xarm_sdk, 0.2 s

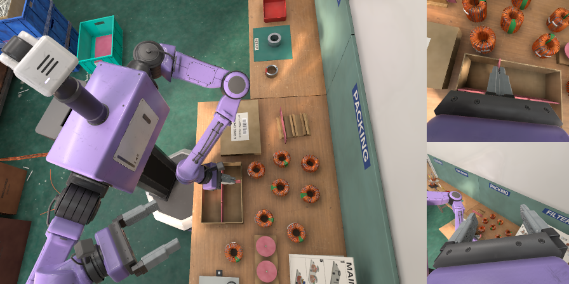R 377 -206 581, 58 76 -29, 81 -51 29, 94. L 391 17 69, 61 22 -76, 34 -94 0, 2. Base. Camera 582 -177 1165, -26 27 -92, 92 35 -16
right.set_servo_cartesian([376.8, -206.0, 581.2, 135.3, -65.9, 100.0])
right.set_gripper_position(850)
left.set_servo_cartesian([390.8, 17.5, 69.0, -179.9, -40.2, 20.0])
left.set_gripper_position(18)
base.move(0.0, 0.0, 0.0)

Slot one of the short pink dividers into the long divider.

right.set_servo_cartesian([376.8, -205.8, 581.2, 135.3, -65.9, 100.0])
left.set_servo_cartesian([390.9, 17.3, 60.4, -179.9, -40.2, 20.0])
left.set_gripper_position(0)
